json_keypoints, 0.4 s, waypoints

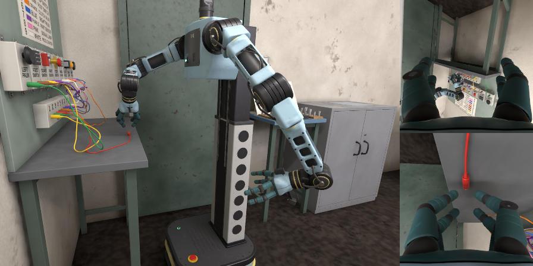R 386 -129 886, 3 -53 -85, 100 3 1, 26, tips 19 -21 131, 19 21 131, -19 21 131, -19 -21 131. L 3 366 723, 64 -67 -39, 68 72 -13, 112, tips 19 66 131, 19 -66 131, -19 -66 131, -19 66 131. Base. Camera 467 991 1101, -36 -90 -24, -93 37 2
{"right": {"points": [383.1, -65.2, 987.4, 363.4, -129.8, 885.5, 409.3, -128.2, 886.0], "thumb": [19.1, -21.0, 131.5], "index": [18.6, 21.2, 131.0], "middle": [-18.6, 21.1, 130.8], "ring": [-18.6, -21.1, 131.0]}, "left": {"points": [-73.0, 446.2, 769.9, 48.1, 414.0, 714.9, -41.3, 318.7, 731.5], "thumb": [18.6, 66.0, 131.1], "index": [18.6, -66.1, 131.0], "middle": [-18.6, -66.1, 131.0], "ring": [-18.6, 66.1, 131.1]}, "base": [0.0, 0.0, 0.000]}

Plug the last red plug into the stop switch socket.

{"right": {"points": [380.7, -44.2, 924.3, 362.4, -133.9, 843.4, 408.3, -131.9, 843.8], "index": [18.6, 20.9, 130.6], "middle": [-18.6, 20.5, 130.9], "ring": [-18.6, -20.6, 131.1]}, "left": {"points": [-73.8, 445.5, 770.4, 47.5, 413.3, 715.5, -42.0, 318.1, 731.8], "thumb": [18.6, 66.1, 131.0], "ring": [-18.6, 66.1, 131.0]}, "base": [0.1, 0.0, 0.000]}
